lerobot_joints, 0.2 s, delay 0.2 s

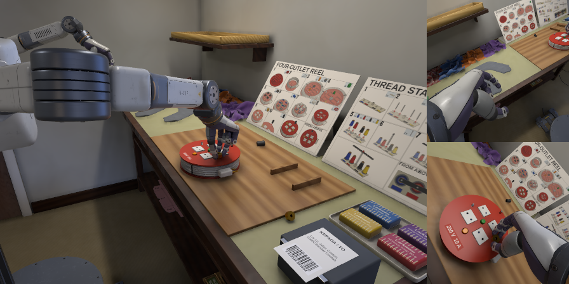R joints 116 68 -127 102 91 -39 9, 572 -338 872, 0 0 -100, 91 40 0, 14, tips 14 31 124, 24 60 126, 6 60 125, -10 43 56, -22 41 51. L joints 70 96 -49 116 114 -68 16, 422 360 1030, -10 -36 -93, -97 23 2, 27, tips 15 -14 124, 21 -77 125, 6 -34 76, -9 -32 67, -20 -34 61. Torso joints 588. Base. Camera 162 -966 1225, 49 78 -39, 85 -53 0
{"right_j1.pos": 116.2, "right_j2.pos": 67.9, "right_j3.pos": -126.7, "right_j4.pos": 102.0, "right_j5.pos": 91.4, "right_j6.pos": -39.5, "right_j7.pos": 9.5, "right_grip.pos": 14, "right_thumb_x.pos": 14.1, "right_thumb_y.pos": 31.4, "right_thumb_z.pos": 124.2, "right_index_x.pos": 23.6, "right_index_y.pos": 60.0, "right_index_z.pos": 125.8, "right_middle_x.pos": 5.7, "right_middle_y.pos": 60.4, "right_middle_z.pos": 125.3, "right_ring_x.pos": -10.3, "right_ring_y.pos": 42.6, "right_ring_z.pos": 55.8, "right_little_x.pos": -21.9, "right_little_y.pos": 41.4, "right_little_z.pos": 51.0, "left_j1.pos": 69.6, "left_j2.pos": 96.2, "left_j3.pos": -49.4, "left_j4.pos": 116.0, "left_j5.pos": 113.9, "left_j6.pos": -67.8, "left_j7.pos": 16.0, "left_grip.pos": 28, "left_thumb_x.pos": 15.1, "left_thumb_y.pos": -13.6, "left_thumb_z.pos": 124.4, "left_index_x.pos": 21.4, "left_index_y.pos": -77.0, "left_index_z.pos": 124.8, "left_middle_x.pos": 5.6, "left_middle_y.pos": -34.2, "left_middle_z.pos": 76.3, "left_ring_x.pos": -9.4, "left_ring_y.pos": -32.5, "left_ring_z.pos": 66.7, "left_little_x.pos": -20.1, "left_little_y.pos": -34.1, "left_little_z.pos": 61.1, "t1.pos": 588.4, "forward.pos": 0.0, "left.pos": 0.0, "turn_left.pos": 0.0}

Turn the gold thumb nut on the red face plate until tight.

{"right_j1.pos": 104.6, "right_j2.pos": 65.3, "right_j3.pos": -112.0, "right_j4.pos": 110.3, "right_j5.pos": 57.5, "right_j6.pos": -64.1, "right_j7.pos": 71.4, "right_grip.pos": 0, "right_thumb_x.pos": 16.8, "right_thumb_y.pos": 45.2, "right_thumb_z.pos": 120.3, "right_index_x.pos": 22.0, "right_index_y.pos": 51.0, "right_index_z.pos": 122.9, "right_middle_x.pos": 5.4, "right_middle_y.pos": 53.7, "right_middle_z.pos": 122.2, "right_ring_x.pos": -10.7, "right_ring_y.pos": 43.2, "right_ring_z.pos": 55.5, "right_little_x.pos": -21.6, "right_little_y.pos": 41.3, "right_little_z.pos": 51.0, "left_j1.pos": 69.4, "left_j2.pos": 96.3, "left_j3.pos": -49.5, "left_j4.pos": 116.1, "left_j5.pos": 113.9, "left_j6.pos": -67.5, "left_j7.pos": 15.9, "left_grip.pos": 28, "left_thumb_x.pos": 15.3, "left_thumb_y.pos": -13.6, "left_thumb_z.pos": 124.4, "left_index_x.pos": 21.4, "left_index_y.pos": -76.8, "left_index_z.pos": 124.8, "left_middle_x.pos": 5.6, "left_middle_y.pos": -33.9, "left_middle_z.pos": 76.5, "left_ring_x.pos": -8.9, "left_ring_y.pos": -32.3, "left_ring_z.pos": 67.2, "left_little_x.pos": -18.8, "left_little_y.pos": -33.8, "left_little_z.pos": 61.7, "t1.pos": 589.5, "forward.pos": -0.1, "left.pos": 0.0, "turn_left.pos": 0.0}
